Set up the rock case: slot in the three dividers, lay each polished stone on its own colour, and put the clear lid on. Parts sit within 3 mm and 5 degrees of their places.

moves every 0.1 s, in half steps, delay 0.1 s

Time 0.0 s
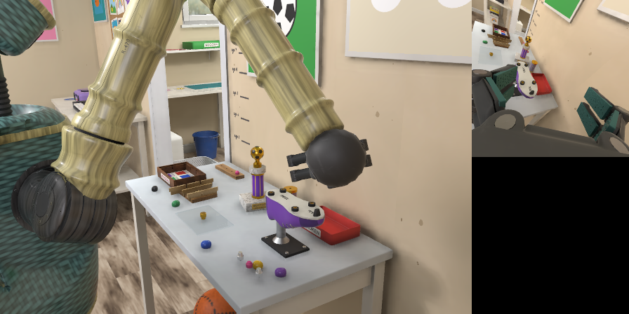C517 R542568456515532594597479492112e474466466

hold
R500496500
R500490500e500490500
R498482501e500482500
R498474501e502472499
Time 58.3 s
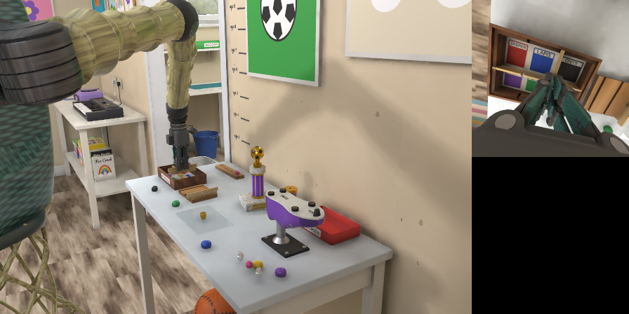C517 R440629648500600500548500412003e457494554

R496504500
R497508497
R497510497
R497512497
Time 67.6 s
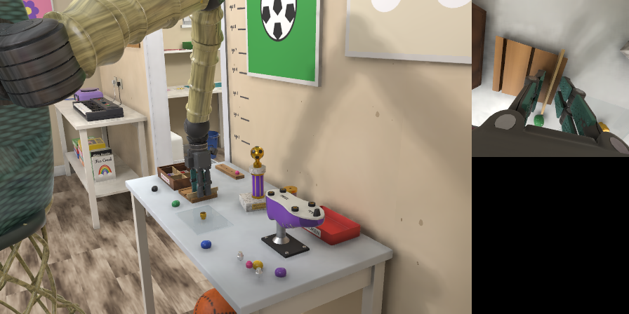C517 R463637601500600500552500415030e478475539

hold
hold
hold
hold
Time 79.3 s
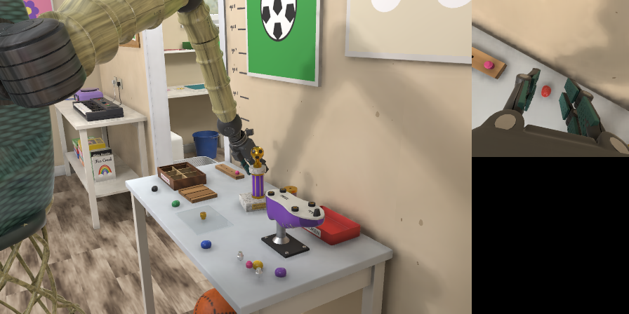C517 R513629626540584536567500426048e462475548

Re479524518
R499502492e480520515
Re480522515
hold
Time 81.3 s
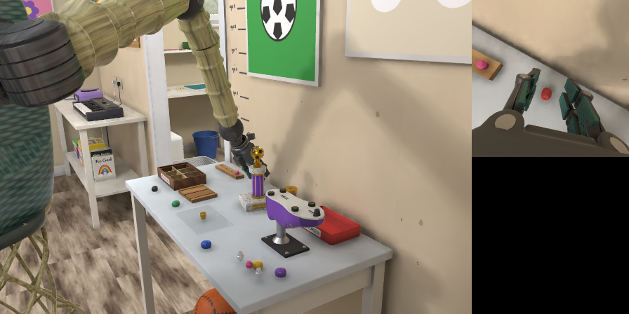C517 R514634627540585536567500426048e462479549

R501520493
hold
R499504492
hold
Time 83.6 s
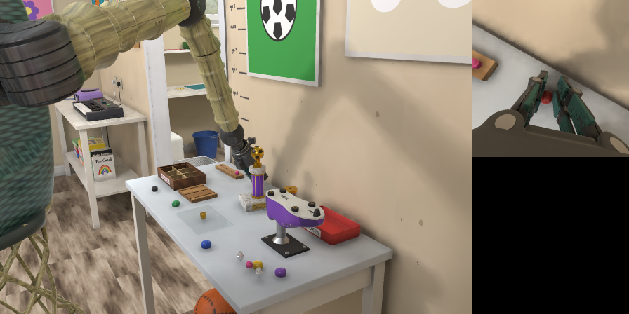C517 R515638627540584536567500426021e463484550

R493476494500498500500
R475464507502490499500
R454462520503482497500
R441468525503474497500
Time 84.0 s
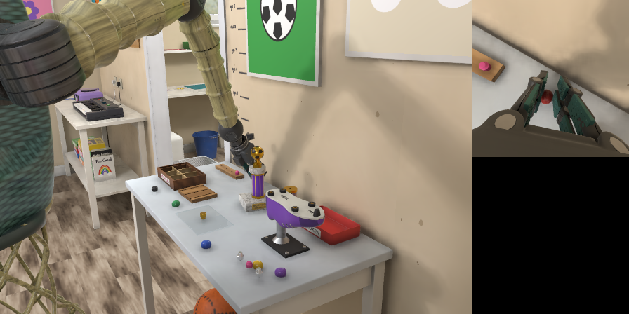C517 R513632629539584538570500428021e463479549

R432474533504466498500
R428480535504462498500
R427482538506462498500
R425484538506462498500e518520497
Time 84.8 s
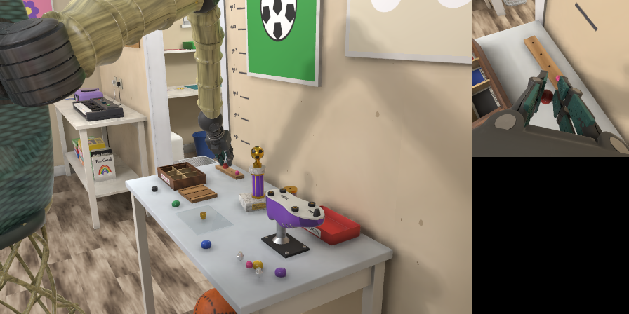C517 R482623646517580558596500473021e474476542

R423494539506462499500e510546509
R421496540504462500500
R421498540505462502500
R422500537505462502500
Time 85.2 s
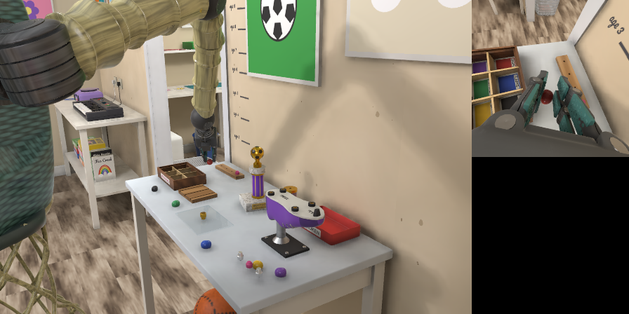C517 R466621655500578563600499501021e477481542

R424502537505462502500
R426506536505462502500
R428510535505464502500
R435514532505470502500
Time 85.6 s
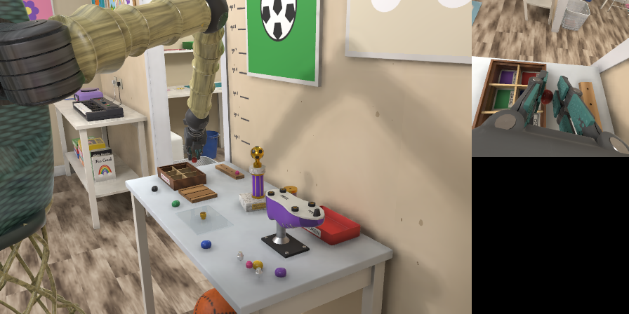C517 R449621664480575563596500529021e478490544

R446520525505476502500
R462524518503484501500
R476524510503492501500
R486516504
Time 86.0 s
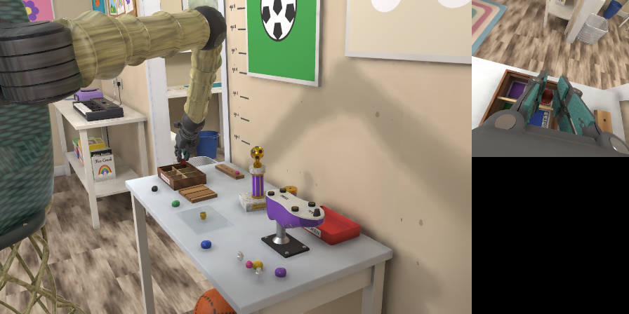C517 R438625670468573560588500547021e476501546

R495506498500500500500
hold
hold
hold
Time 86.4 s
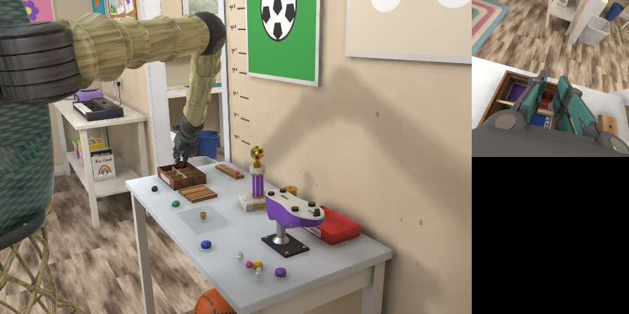C517 R436627671467573560588500548021e475503547

hold
R498512496
R498524494
R498532496
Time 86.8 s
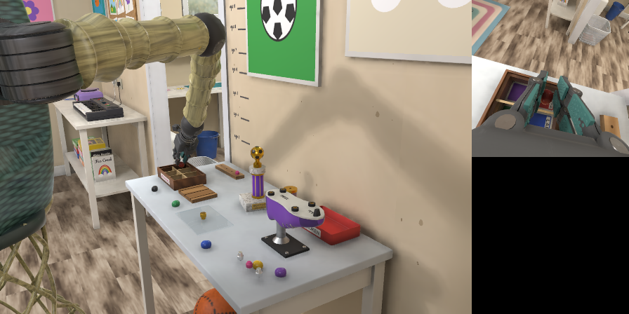C517 R436629670467573560588500548021e475504547

R501532497
R499526498
R497518499
R497510499
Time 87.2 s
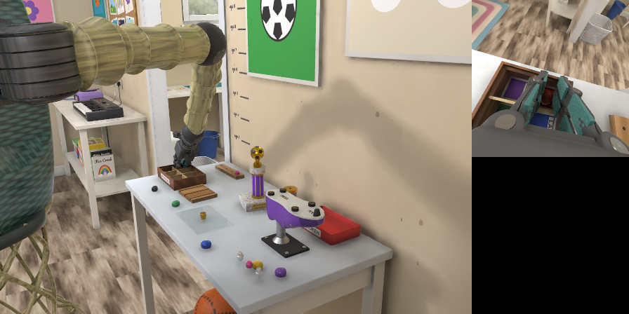C517 R436635670467573560588500548021e476510547

hold
hold
R497502499
hold
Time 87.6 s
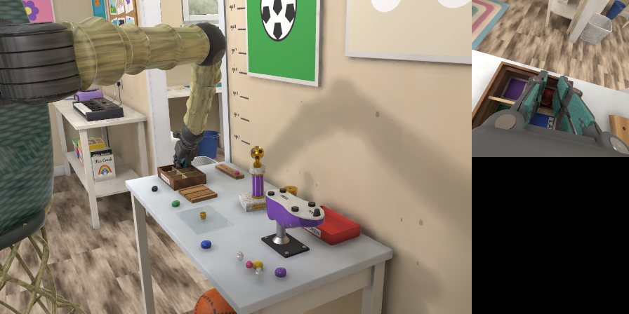C517 R436635670467573560588500548021e475511547

hold
hold
R497500499
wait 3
R499500498500500500510
R499504498500500500504
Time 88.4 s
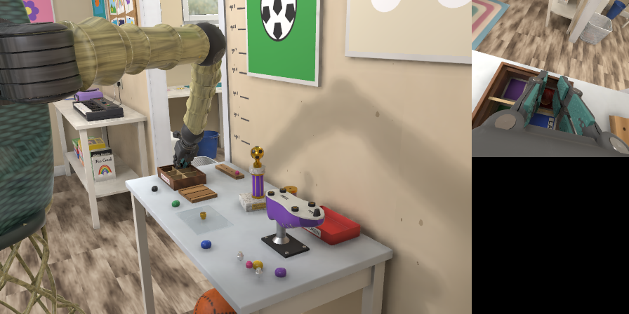C517 R436635671467573560588500548021e475510547

R498508496
hold
hold
hold
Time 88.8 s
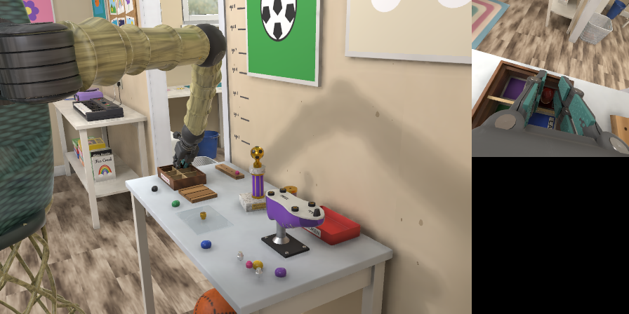C517 R436635670467573560588500548025e475511547

R497500499
R499490498
R499478498
R499466498
R497460499
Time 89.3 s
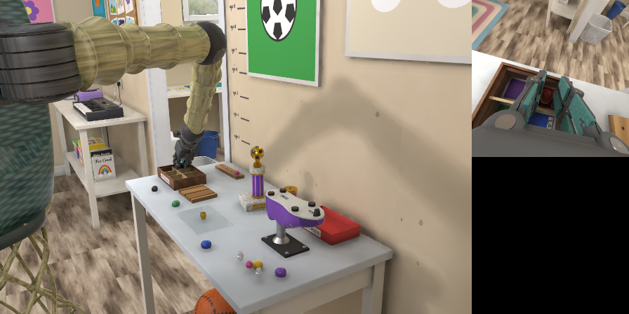C517 R436633670467573560588500548026e476509547

R497470499
R497484499
R499494498
hold
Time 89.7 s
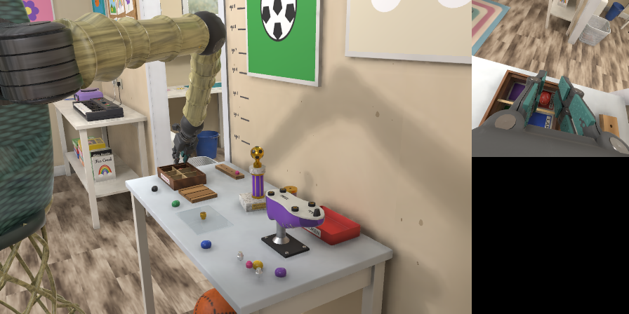C517 R436627670467573560588500548026e476503547

hold
R497500499500500500522
R496490495
R495480487502504499500
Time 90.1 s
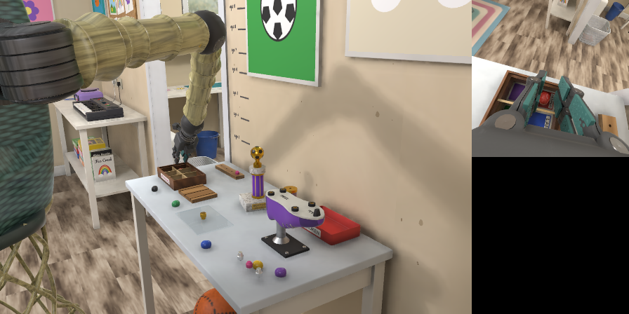C517 R436626670467573560588500548026e476503547

R487472469503514501500
R477470447503522501500
R469476428504530500500
R463484418505534502500
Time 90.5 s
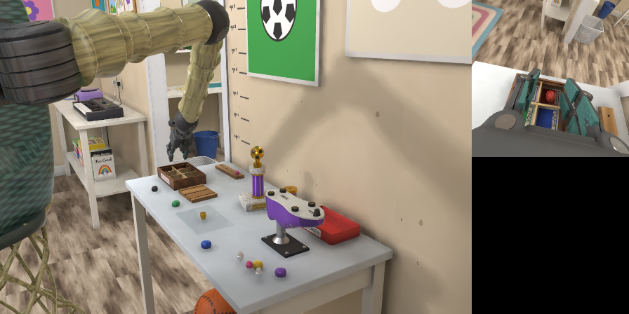C517 R433621664473572564592500539048e479495544

R463496414505536502500e524506485
R463502414505536502500e516510491
R461508412507534501500e508524499
R461514414506534499500e501538506
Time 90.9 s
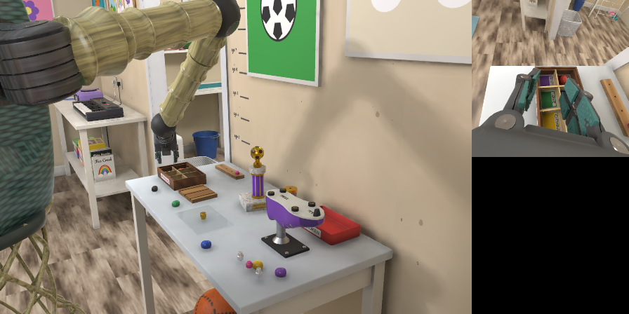C517 R426618645491569572599500513048e486492539

R464522420504534500500e494544511
R469528426504532500500
R474532444504526498500
R481534460504518498500
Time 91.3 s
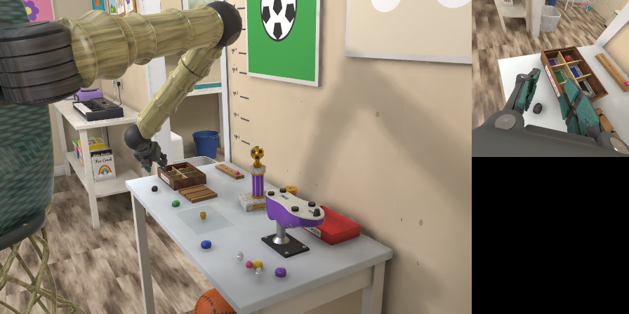C517 R419622627509566575599501487048e486499539

R486530478502510499500
R493522490
R497512497
hold
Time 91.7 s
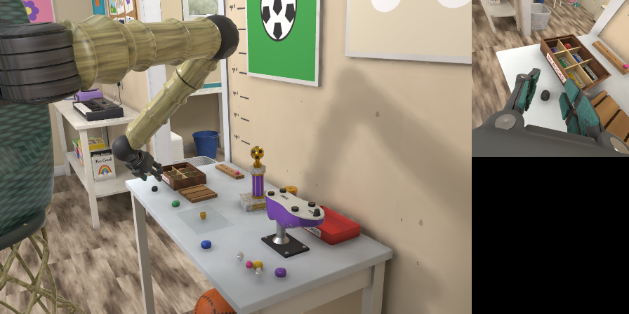C517 R416628622516564575598500479048e484506541

hold
hold
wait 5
R501510506
R501520513
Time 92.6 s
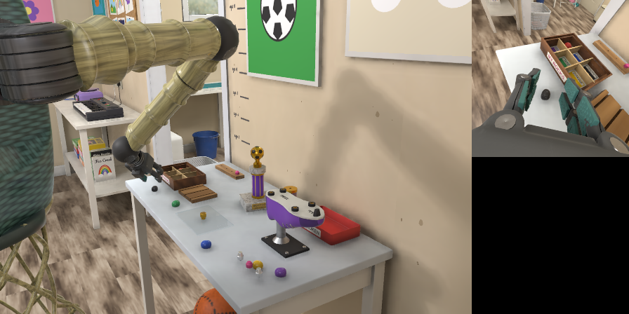C517 R416628622516565575598500479048e484507542

R502532514
R501538513
R501532506
R498520501
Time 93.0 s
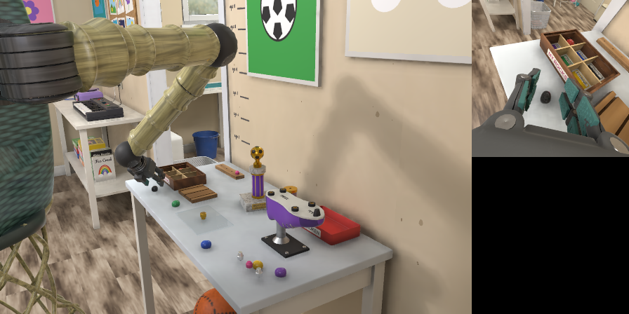C517 R417635625516565575598500479048e483512542

R497508499
hold
hold
R497500499500502500460
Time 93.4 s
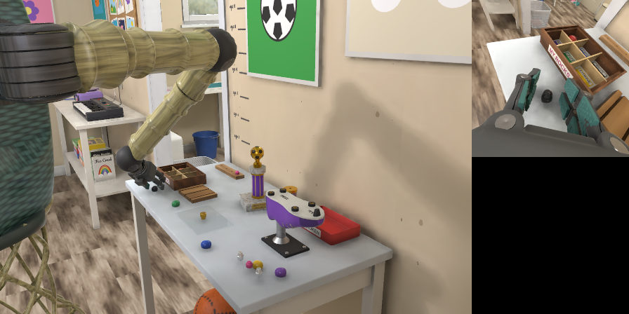C517 R417637625516564575598500479048e483514543

R497500499500502500460e492500508
R497502499500500500460e492502508
R497500499500500500473e498506501
hold
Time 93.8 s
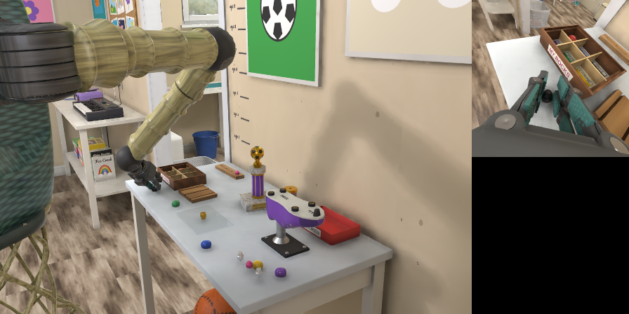C517 R417637625517565575598500478021e482514543

hold
hold
hold
R497490499
R500476500
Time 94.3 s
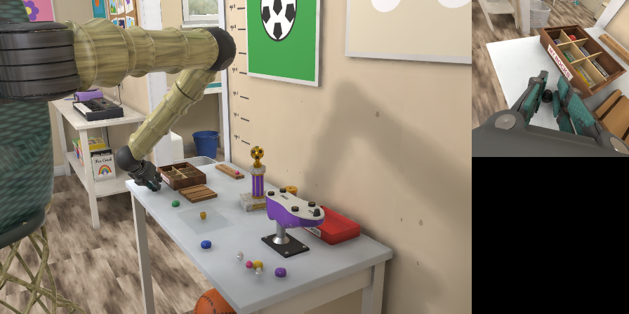C517 R417637625517565574598500478021e482514543

R505458502499510498500
R510444504499522498500
R520440511500530500500
R532444519500534500500e491472504
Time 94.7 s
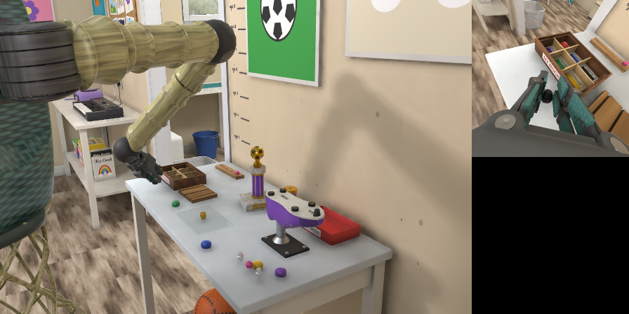C517 R418629626523565573596500470021e482508543

R546456526500538500500
R554470529502538499500
R560484533501538497500
R560496533499538498500
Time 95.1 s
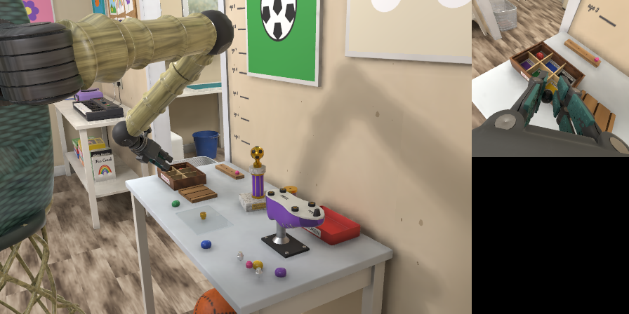C517 R428619631541565564584500446021e481503543

R560506533500538500500
R559514531502538499500
R553522527502534499500
R545524524500530500500
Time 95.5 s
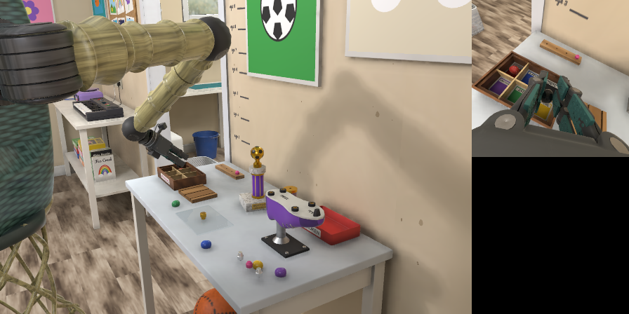C517 R442619639558565549565500424021e479508545

R534526518500524500500
R524528511501518497500
R513524505502510499500
R503516501500504500500
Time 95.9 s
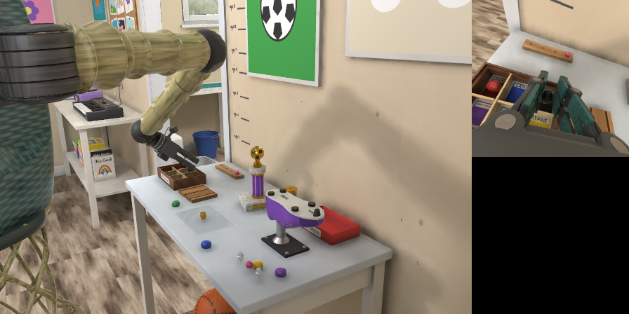C517 R451626644567565536548500412021e475517547

hold
hold
hold
hold
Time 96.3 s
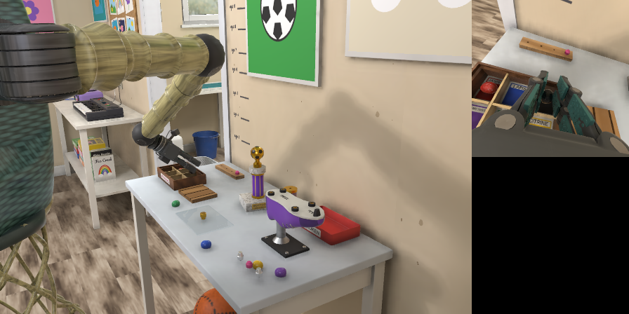C517 R451627644567565536547500412021e474518548

hold
R498510501
R498522501500498500500
R497530499
R497532499
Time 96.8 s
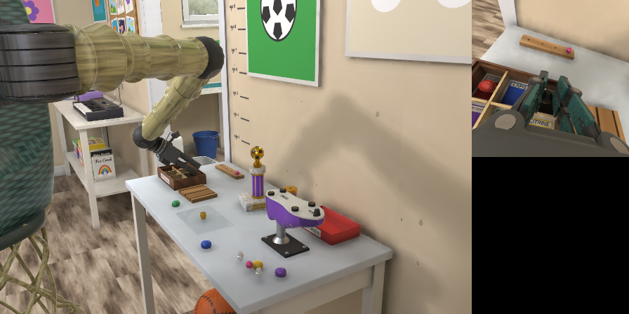C517 R451631644567565536548500412021e474519548

R497526499
R497516499
R499508498
hold
